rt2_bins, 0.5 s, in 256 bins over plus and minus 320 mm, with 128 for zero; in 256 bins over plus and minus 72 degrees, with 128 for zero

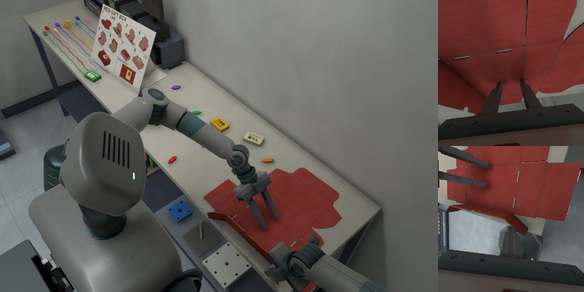R 421 -128 888, 2 41 -91, 0 -91 -41, 0. L 573 10 859, 0 -66 -75, 100 0 0, 47. Base. Camera -40 -393 1988, 46 51 -73, 74 -67 1

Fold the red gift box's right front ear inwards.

0 128 128 128 128 128 127 255 128 128 128 128 128 128 160 128 128 128
